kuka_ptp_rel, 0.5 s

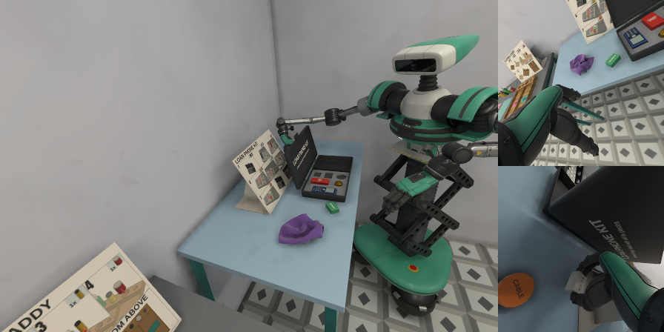R joints 54 53 -27 55 97 -100 -125, 528 -431 61, 32 11 -94, -35 94 0, 40, tips 15 20 124, 24 74 125, 6 75 125, -10 41 58, -21 40 53. L joints 66 91 -62 126 80 -51 14, 449 296 134, 0 1 -100, -91 41 0, 96, tips 15 12 123, 21 -106 124, 4 -106 125, -13 -107 122, -28 -104 102. Torso joints 230. Base. Camera 1069 761 669, -21 -87 -44, -94 29 -15

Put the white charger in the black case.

R: PTP_REL {A1 0.47, A2 0.12, A3 0.14, A4 0.24, A5 -0.01, A6 -0.50, A7 0.50}
R: GRIP(25.2)
R: SET_thumb({thumb_x -1.3, thumb_y -6.4, thumb_z 2.1})
R: SET_index({index_x 0.5, index_y 2.3, index_z 1.1})
R: SET_middle({middle_x 0.5, middle_y 2.3, middle_z 1.2})
R: SET_ring({ring_x -0.8, ring_y 2.4, ring_z -2.0})
R: SET_little({little_x -0.4, little_y 1.0, little_z -1.3})
